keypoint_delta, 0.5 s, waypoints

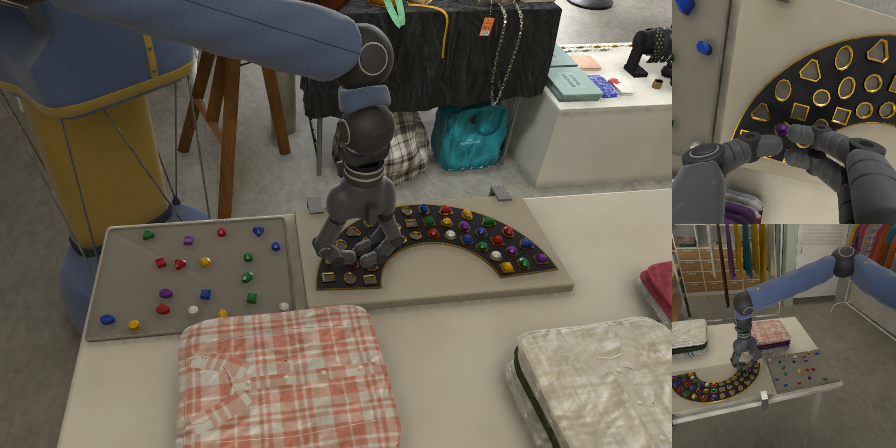R 57 698 699, 0 100 0, 95 0 33, 3, tips 0 -13 158, 15 13 160, -15 12 160. Base. Camera 725, 2 66 75, 100 -3 0

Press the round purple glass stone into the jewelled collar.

R499505499505499502496499499t500506498i500492498m500492498 B500500500
